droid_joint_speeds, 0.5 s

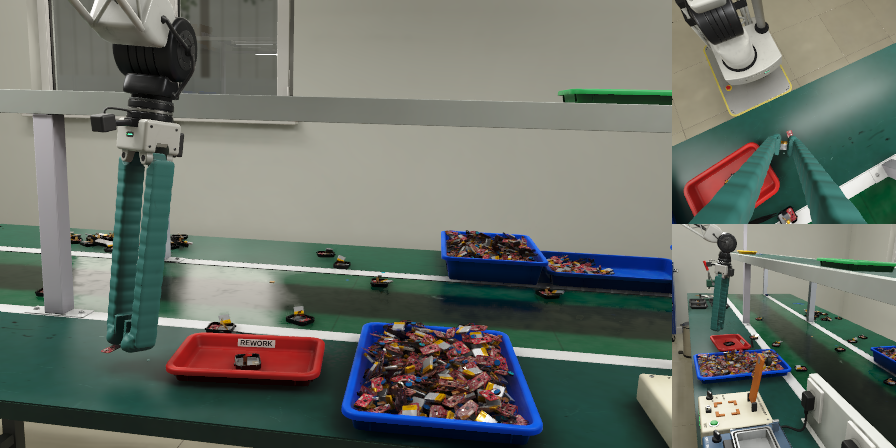R joints 1 5 113 4 68 30, 600 21 806, -10 7 -99, 54 84 1, 16. Torso joints 94. Camera -214 -412 1136, 97 16 -18, 16 -99 3

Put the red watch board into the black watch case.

[0.24, -0.01, -0.08, 0.04, 0.06, 0.43, 0.94, 0.000]
